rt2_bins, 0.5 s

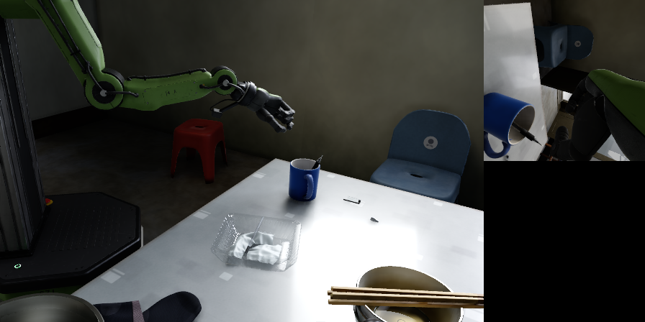R 663 -236 625, 58 -62 -53, 67 74 -13, 14, tips 18 27 107, 17 67 108, 6 44 74, -10 40 66. Camera 298 -1217 973, 22 90 -39, 97 -22 3

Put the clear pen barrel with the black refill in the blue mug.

0 126 130 131 129 130 128 220 128 128 128 128 128 128 128 128 128 128 128 128
